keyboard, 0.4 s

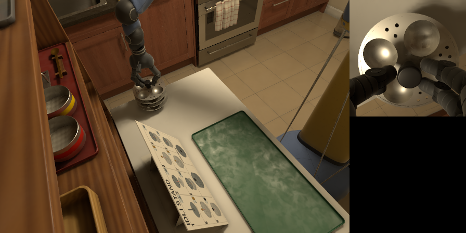R -222 756 811, 0 100 0, -99 0 12, 31, tips 0 -27 176, 15 27 178, -15 26 178. Camera 912, -9 79 61, 99 11 0

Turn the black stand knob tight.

> a1 f1 w3 q42 z11 thumb 0 -3 0 index 0 2 0 middle 0 3 0
